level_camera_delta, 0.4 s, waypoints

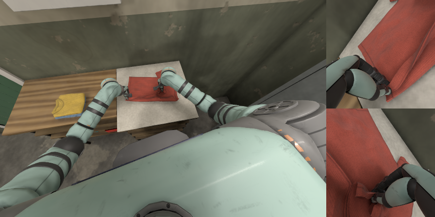R -1 611 426, 7 98 -17, -34 18 92, 0, tips 12 34 105, 18 42 105, 3 41 105. L -224 614 367, 0 98 -17, 1 -17 -98, 0, tips 13 -32 105, 18 -43 105, 4 -40 104. Base. Head -20 63. Camera 634, 1 91 42, 100 -1 0

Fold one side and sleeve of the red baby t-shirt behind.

R498499506508500504531t500479500i500524500m501521501 L500499505509500500532t499519500i500478500m500475502
